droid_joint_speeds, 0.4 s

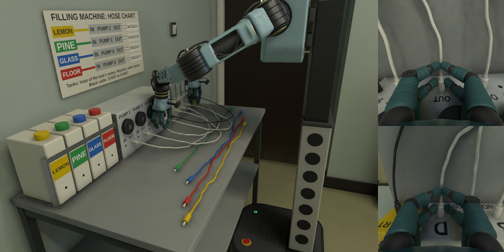R joints 62 34 -85 69 73 -73 -55, 528 -219 57, -2 0 -100, -3 100 0, 0, tips 19 -6 129, 19 8 130, -19 13 130, -19 -13 130. L joints 58 33 -81 75 63 -73 -49, 527 183 56, 7 1 -100, 5 100 1, 0, tips 19 6 129, 19 -7 130, -19 -13 130, -19 13 130. Torso joints 803. Base. Camera -59 1178 501, 39 -85 -37, -92 -40 -5

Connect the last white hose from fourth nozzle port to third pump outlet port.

[0.00, 0.03, 0.00, 0.06, -0.01, -0.01, 0.03, 0.79, 0.000, -0.005, 0.000, 0.000, 0.009, 0.000, 0.000, 0.007, 0.001, 0.000, -0.008, 0.001, 0.00, 0.02, 0.00, 0.05, -0.01, 0.00, 0.02, 0.78, 0.000, 0.007, 0.001, 0.000, -0.011, 0.001, 0.000, -0.006, 0.002, 0.000, 0.011, 0.001, 0.000, 0.001, 0.000, 0.000]
